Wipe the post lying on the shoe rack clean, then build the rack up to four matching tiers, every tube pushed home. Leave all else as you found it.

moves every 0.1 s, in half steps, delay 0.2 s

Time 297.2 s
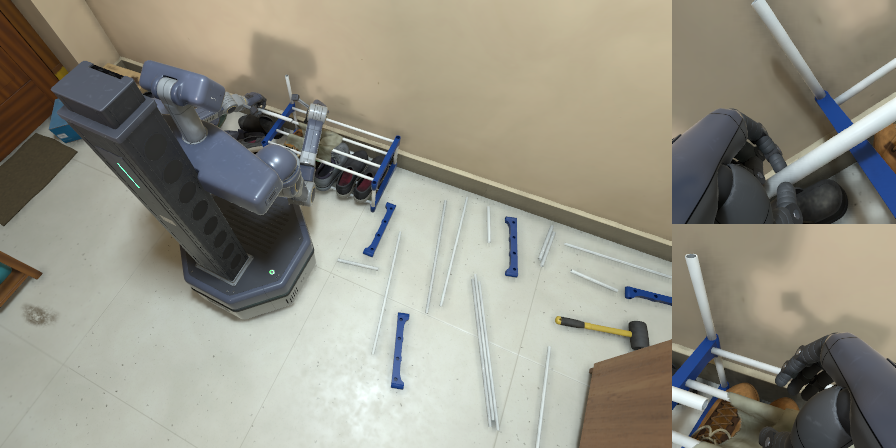C561 R452811550455587522543499590041t515519624i521575626m504574626r488575621l472577609e450799444 L395828576515598515456520413003t518466606i518443608m507455562r490458556l478459551e312780500

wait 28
Lt504482489i505520485r499499500
hold
hold
hold
hold
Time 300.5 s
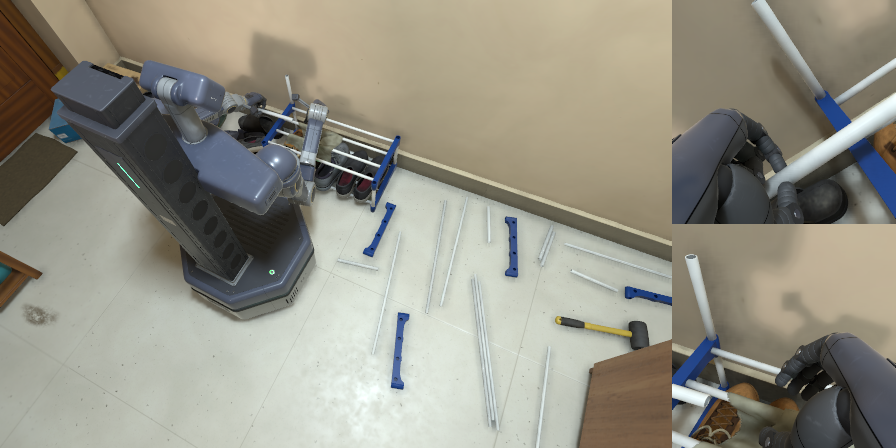C561 R452812550455587522543499590041t515519624i521575626m504574626r488575621l472577609e451798444 L395828576515598515456520413003t519466606i518443608m507455562r490457556l478459551e312780500

hold
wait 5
Lt501482490
hold
hold
hold
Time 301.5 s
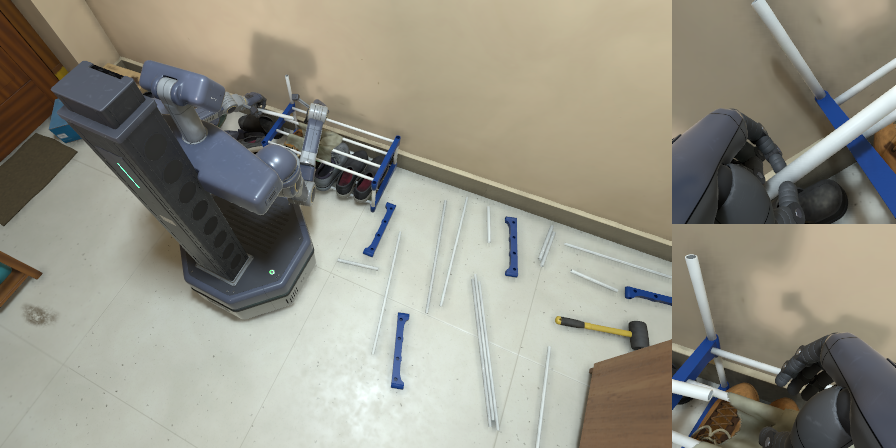C561 R452812550455587522543499590041t515519624i521575626m504574626r488575621l472577609e451798444 L395828576515598515456520413003t519467606i518443608m507455562r489457556l478459551e312780500

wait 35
Lt500482489
hold
hold
hold
hold
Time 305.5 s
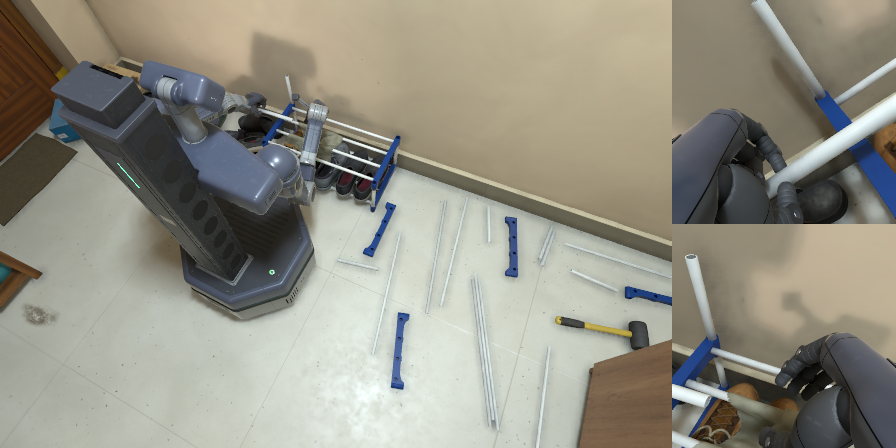C561 R452812550455587522543499590041t515519624i521575626m504574626r488575621l472577609e451798444 L395828576515598515456520413003t518466606i518443608m507455562r489457556l478459551e312780500

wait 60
Lt502482490
hold
hold
hold
hold
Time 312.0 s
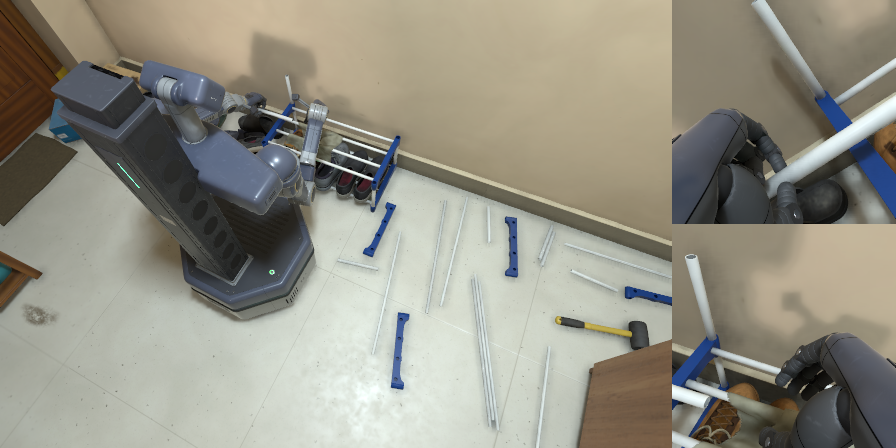C561 R452812550455587522543499590041t515519624i521575626m504574626r488575621l472577609e451798444 L395828576515598515456520413003t518466606i518443608m507455562r489457556l478459551e312780500

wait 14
Rt500499500i500502500m500499499
Rt500492502i499510502m501488492r500493498l501498500
Rt500481502i497521501m501477478r501475484l503482495
Rt500474499i495526498m502472460r502466463l506468481
Rt500477497i495521496m502482458r502475455l506465460
Rm501493473r501489465l503480457
Rr501498483
Ri500501500m500500496l500500491
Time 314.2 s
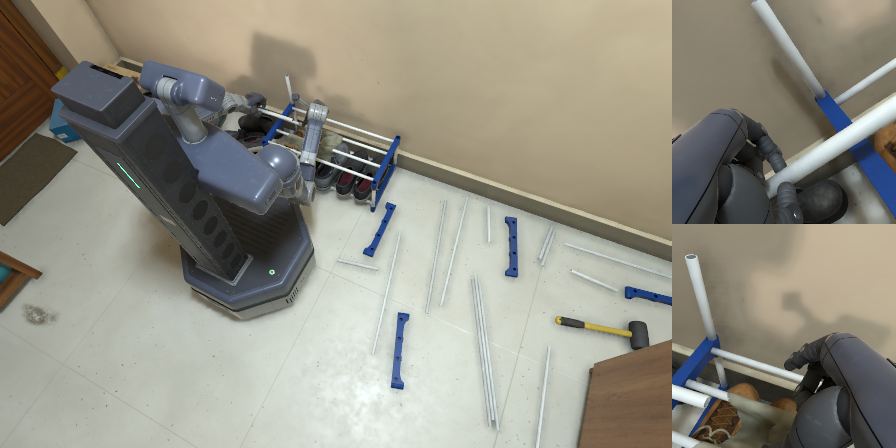C561 R452812550455587522543499590064t515494625i516601625m506544587r489541587l478545590e451798444 L395828576515598515456520413003t518466606i518443608m507455562r489457556l478459551e312780500

Rr500500498l501500498
Rt500501501i500498501r500501496l500500498
R498496494502500496500t500509502i500490502 L507494492497502502500
R494492489504502489500t500511501i500488501 L520490483491502504500
R487488482506504481500t500513501i500487500 L538482471483502508500
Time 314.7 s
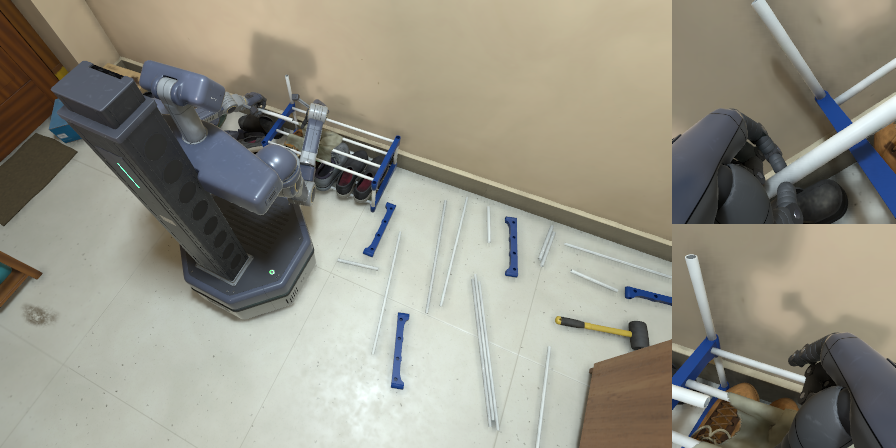C561 R452812550455587522543499590072t515488623i515605624m506544574r490540569l479538562e451798444 L395828576515598515456520413003t518466606i518443608m507455562r489457556l478459551e312780500

R482484476507506472500i500489492 L554476459476504511500e532468559
R479480473509506466500t500506500i500487485 L564470449470506513500e543458570
R478478471509508463500i501489484 L569468445465506514500e558460569
R477480470508508464500t500500497i501490489 L571468444465506514500e570464565
R477482470509506466500t500504494i501491496 L572468443465506514500e576466558
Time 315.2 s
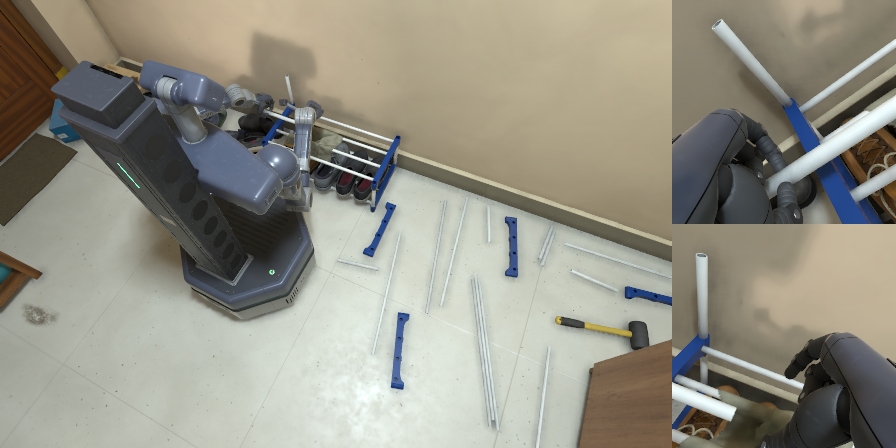C561 R449808546475593529545485588045t515504626i515584618m506544574r490540566l479539560e448801438 L406823567507600497452500412003t518466606i518443608m507455562r489457556l478459551e318774512

R478482471509506466500t501510487i500497499 L569470445467506513500e581468547
R479482473509506466500t501511484i501496500 L566472448467504513500e582470538
R483486478507506472500t501510487i500498500 L553478457473504511500
R488490484504504479500t501509493 L538484471483504508500
R493494490503502488500t499498501i500498499 L519490486492502503500
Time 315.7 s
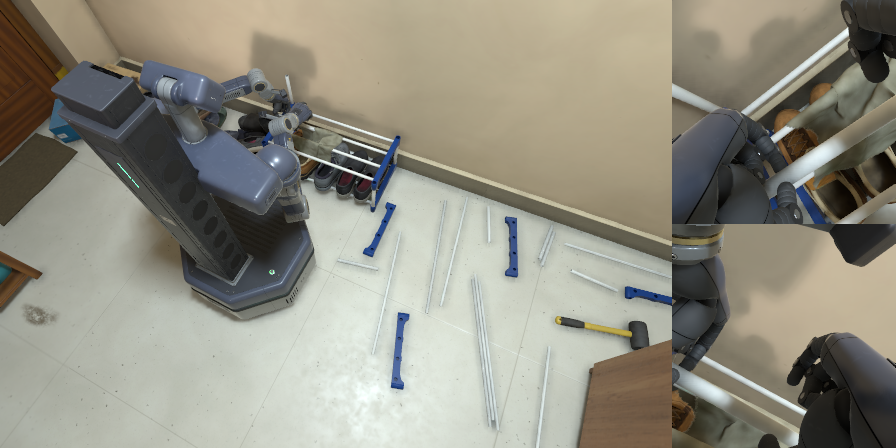C561 R444803538509592537541462583030t516514613i517573608m506544574r490540566l479539560e445804430 L425815550493593464450466420003t518466606i518443608m507455562r489457556l478459551e339765526

R496498495t500498500i500500499 L506496495
Rt500503499i500501500
Rt501502498i500501501 L500498500500500500500
Rt501505499
Rt500501499i500498499
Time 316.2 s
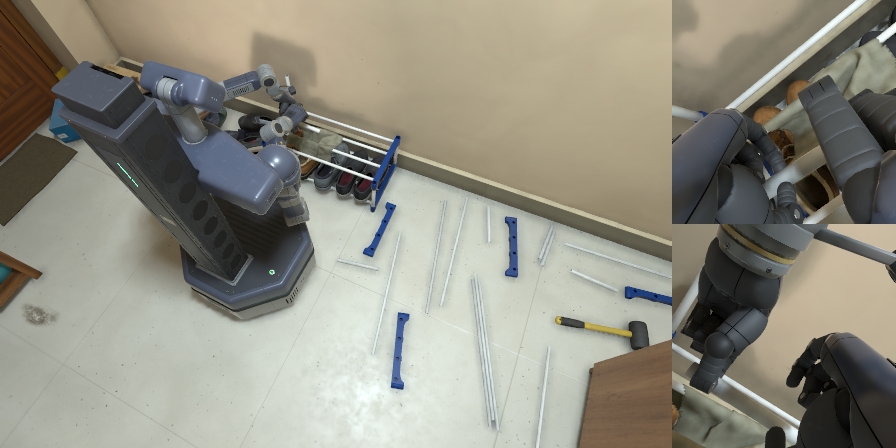C561 R443802536519590539539456581025t516518608i517570607m506544574r490540566l479539560e445804428 L430813546490590457450458424003t518466606i518443608m507455562r489457556l478459551e346763528

Rt500504499i501495498m500500498r500500498l500501498 Li505521484
Rt500502500i500500499m500500501r500500499l501500500
R500500500t500502500i500499500m500499500l501500500
R504508502i499503501m500500501r500500501l500500501
R506518505501502502500
R509530508501504504500t500499500
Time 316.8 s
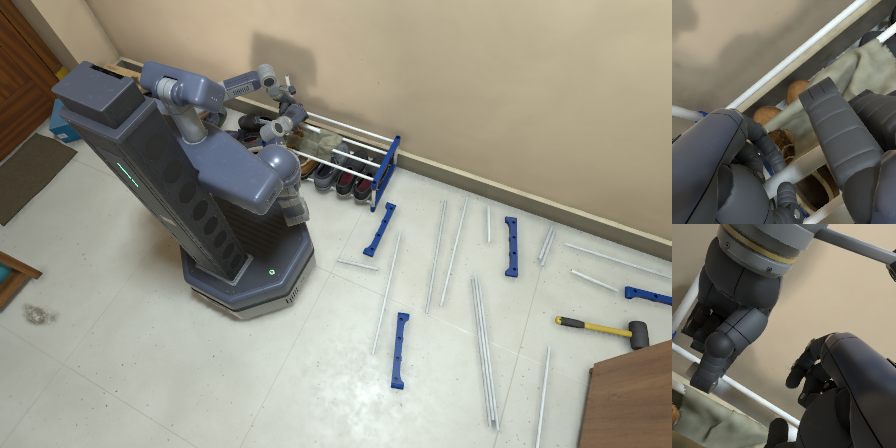C561 R443802536519590539539456581018t517523606i517569607m506544574r490540565l479539559e445804428 L430813546489590457450458424003t518466606i518443608m507455562r489457556l478459551e346763528

R511534512
R510534513501502502500
R508530511
R506520508
R502512503
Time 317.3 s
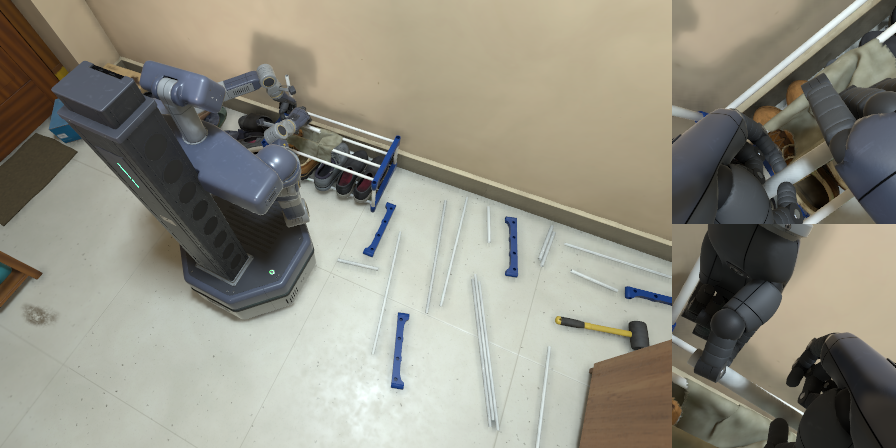C561 R445810539518590539542457580019t516523606i517571607m506544574r490540566l478539560e445805427 L430813546489590457450458424003t518466606i518443608m507455562r489457556l478459551e346763528

hold
R500500500
Rt500501500i500499500
Rt501505500i501495500
hold
Ri501495500
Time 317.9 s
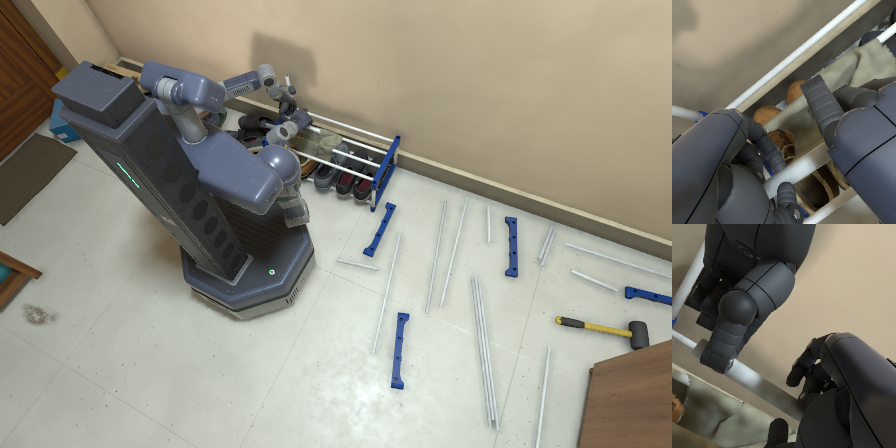C561 R446813540518590540542457580019t516523606i517571607m506544574r490540566l478539560e445805427 L430813546489590457450458424003t518466606i518443608m507455562r489457556l478459551e346763528

Ri500495500
Rt500501500i500495500
Rt500502500i500495500
Rt500503500i501495500
Rt500504500i500495500
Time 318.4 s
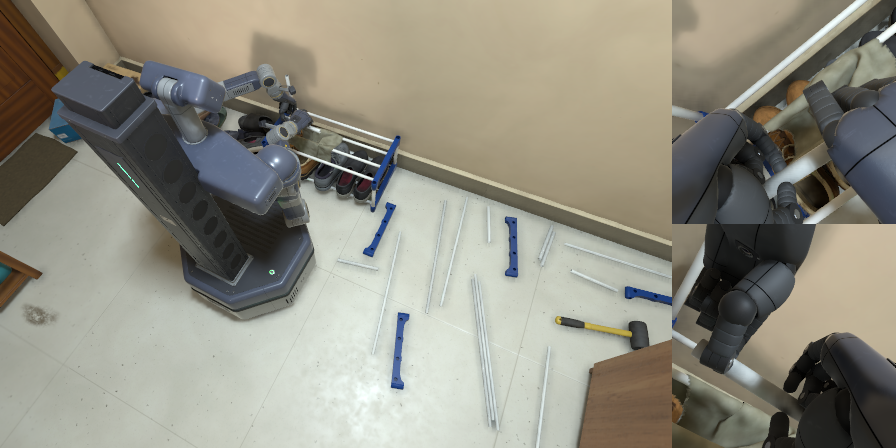C561 R446813540518590540542457580010t517528606i518563608m506544574r490540566l478539560e445805427 L430813546489590457450458424003t518466606i518443608m507455562r489457556l478459551e346763528

Rt500504500i500495500
Rt500500499i500499500
Rt501507496i502492495m500500499r500500498l501500498
Rt502515492i503486490m500500497r500500497
Rt503520489i504482487l501500497
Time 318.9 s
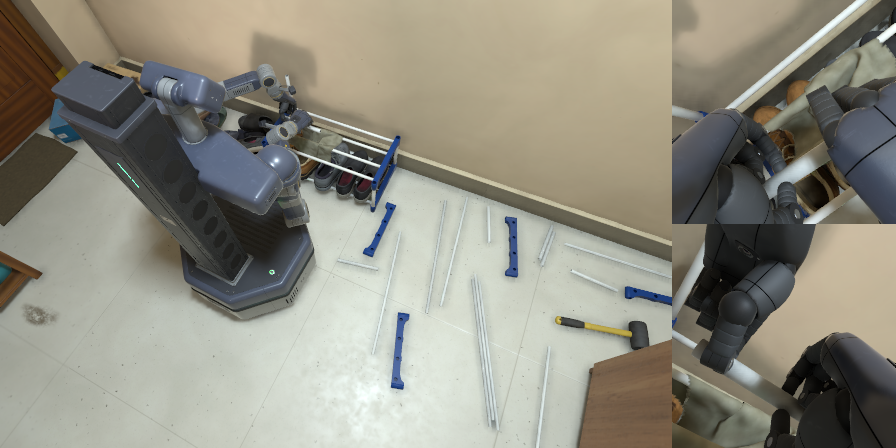C561 R446813540518590540542457580005t517531607i518559609m506544574r490540566l478539560e445805427 L430813546489590457450458424003t518466606i518443608m507455562r489457556l478459551e346763528

Rt502518490i503483488m500500497r500500497
Rt502519490i503481488m500500497r500500497l501500497
Rm500500497r500500497
Rm500500497r500500497l500500498
Rm500500497r500500497l500500498
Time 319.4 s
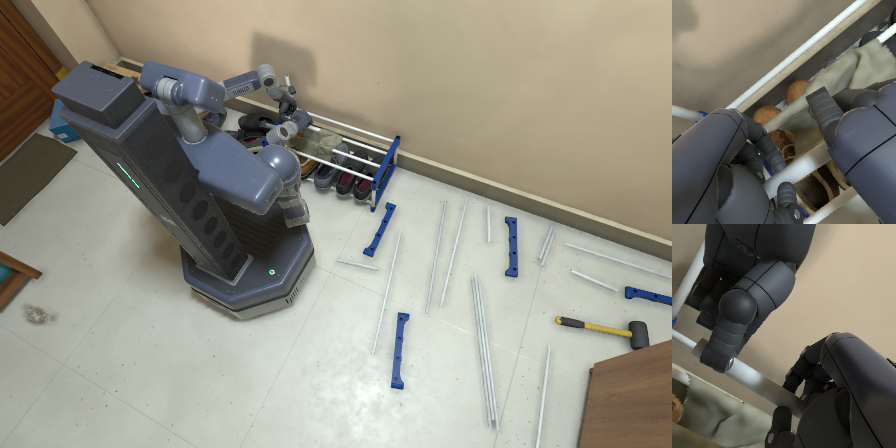C561 R446813540518590539542457580002t518534605i519557607m506544570r490540562l479539556e445805427 L430813546490590457450458424003t518466606i518443608m507455562r489457556l478459551e346763528

hold
Rm500500497r500501497l500501498
hold
Lt501485493i504518487
Rm500501498r499501499l500501499 Lt501493497i502508495
